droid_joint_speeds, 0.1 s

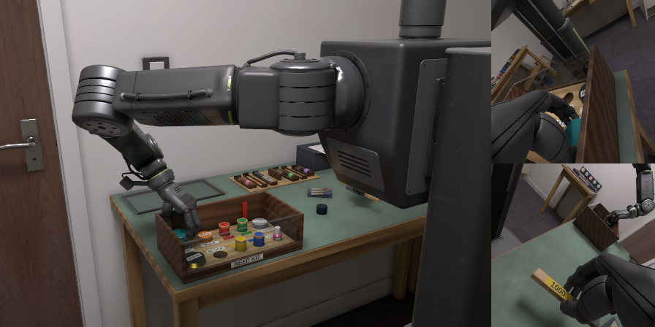R joints 81 68 -112 99 125 -50 -86, 413 -271 52, 0 1 -100, -8 100 1, 9, tips 13 28 104, 20 50 105, 6 50 105, -9 36 47, -18 35 43. L joints 90 51 -123 86 127 -72 -123, 426 277 48, 3 3 -100, 78 63 4, 36, tips 12 -15 104, 20 -64 105, 5 -63 105, -9 -36 47, -19 -35 43. Torso joints 768. Base. Camera -422 567 500, 84 -46 -31, -48 -88 0

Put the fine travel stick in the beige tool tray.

[0.00, 0.00, 0.00, 0.00, 0.00, 0.00, 0.00, 1.00, 0.000, 0.000, 0.000, 0.000, 0.000, 0.000, 0.000, 0.000, 0.000, 0.000, 0.000, 0.000, 0.000, 0.000, 0.000, 0.00, 0.00, 0.00, 0.00, 0.00, 0.00, 0.00, 0.74, 0.000, 0.000, 0.000, 0.000, 0.000, 0.000, 0.000, 0.000, 0.000, 0.000, 0.000, 0.000, 0.000, 0.000, 0.000, 0.000, 0.000, 0.000, 0.00]
